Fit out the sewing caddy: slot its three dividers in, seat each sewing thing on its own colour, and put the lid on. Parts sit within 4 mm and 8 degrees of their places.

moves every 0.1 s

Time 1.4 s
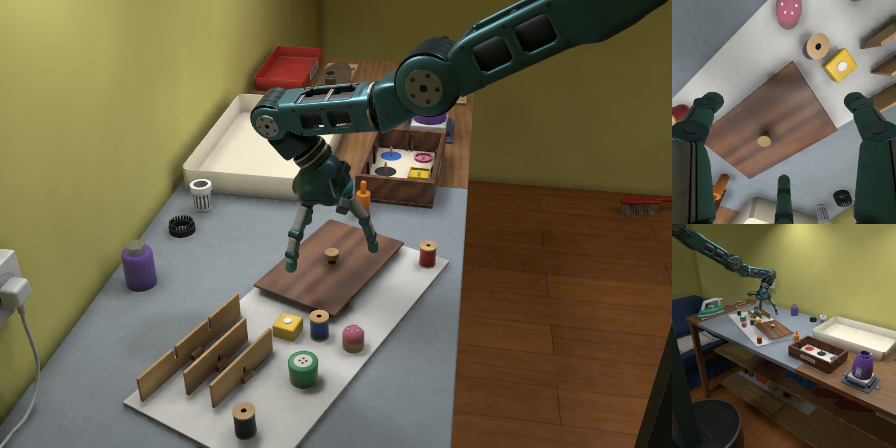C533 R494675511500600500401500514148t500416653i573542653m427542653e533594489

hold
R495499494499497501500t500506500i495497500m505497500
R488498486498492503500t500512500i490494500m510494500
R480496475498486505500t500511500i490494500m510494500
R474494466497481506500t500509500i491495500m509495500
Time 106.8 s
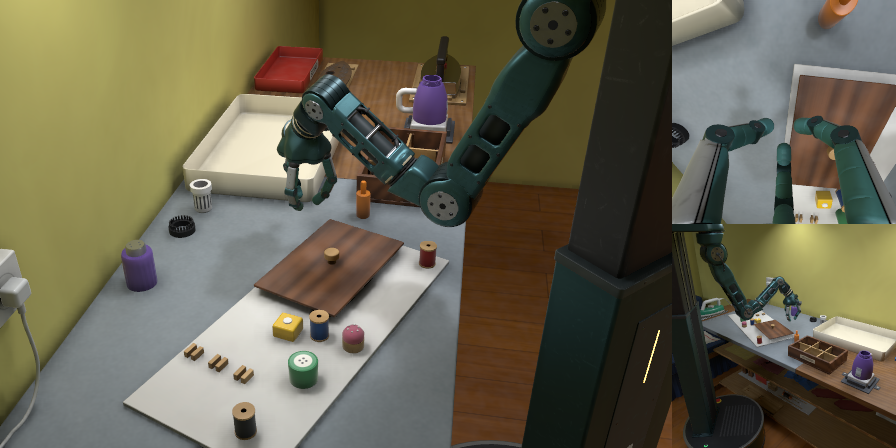C533 R483680553498600502558503419029t500477652i520511652m480511652e547655515

R490500449499487500500
R494501448499486500500
R497501448499486500500
R500500448500486499500
R502500449500486499500
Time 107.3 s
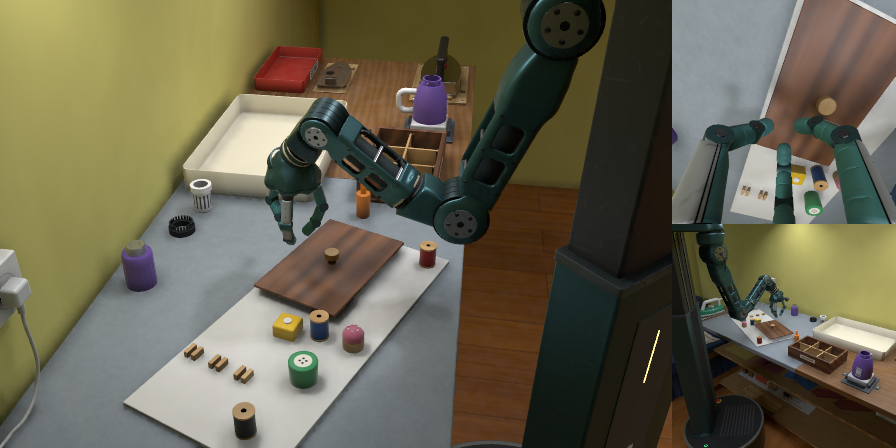C533 R481680528498600501575502434029t500477652i520511652m480511652e551657505

R505501449499486499500
R508500449499485499500
R512500450499485500500
R515501451499485500500
R517502454499486499500
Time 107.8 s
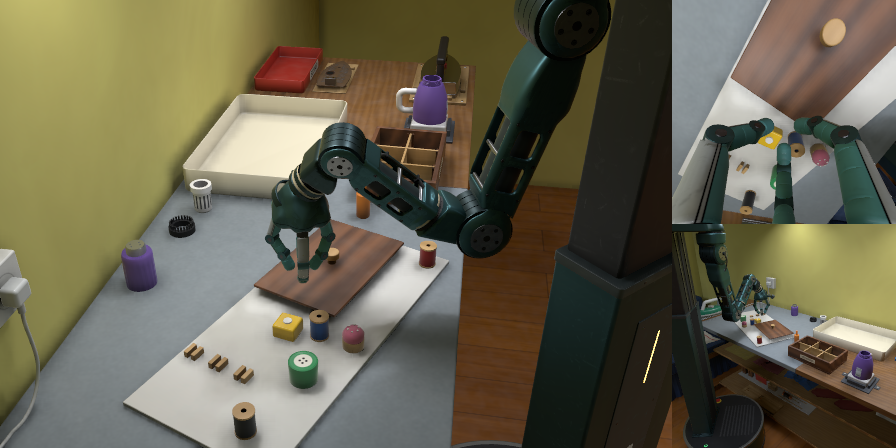C533 R486680497499600501592501460029t500477652i520511652m480511652e557659498

R517505460499487499500
R514510472499490499500
R509512484500494500500
R504508493
R501503498499500500500
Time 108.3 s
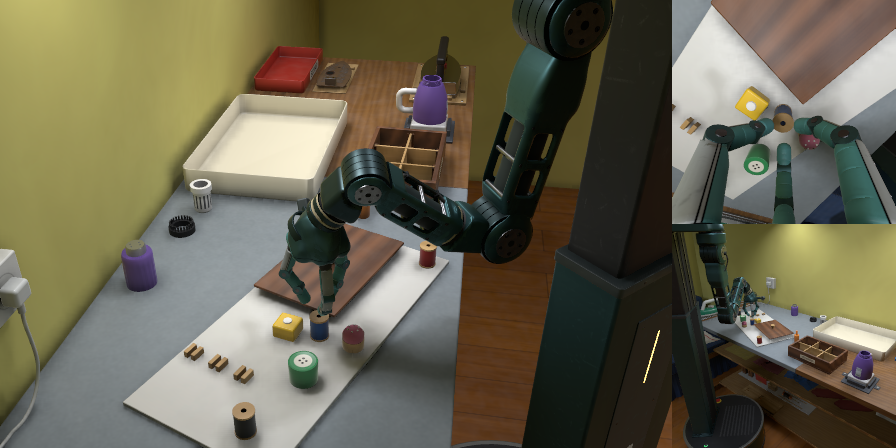C533 R492684484499600501597501475029t500477652i520511652m480511652e564661497

hold
hold
R499506500
R499512500
R500513500500499499500
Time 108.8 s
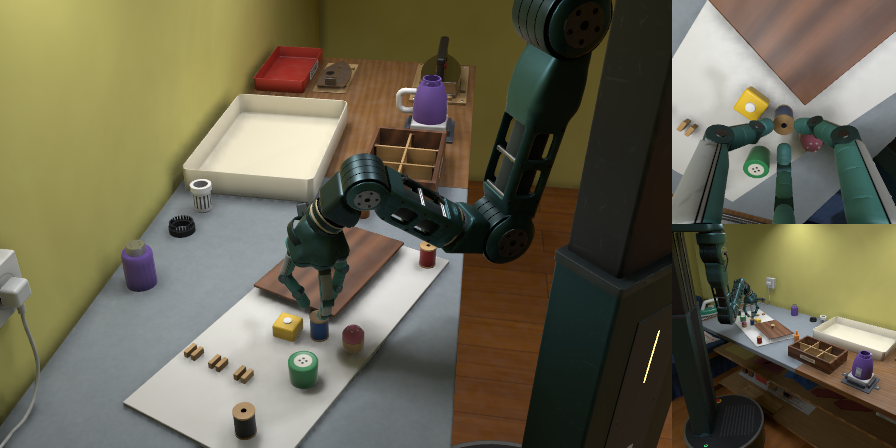C533 R492687483500600500597500475029t500477652i520511652m480511652e565661497

R500510500
R500506500
hold
hold
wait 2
Rt500502500i498499500m502499500
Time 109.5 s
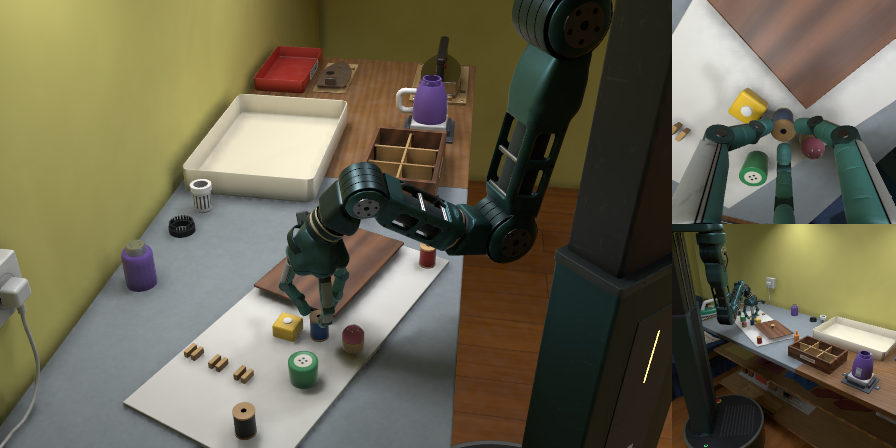C533 R492690483501600500597500476029t500477652i519511652m480511652e566661498

Rt500504500i496498500m504498500
Rm504498500
Rt500504500i496498500m504498500
Rt500504500i496498500m504497500
Rt500504500i496498500m504497500
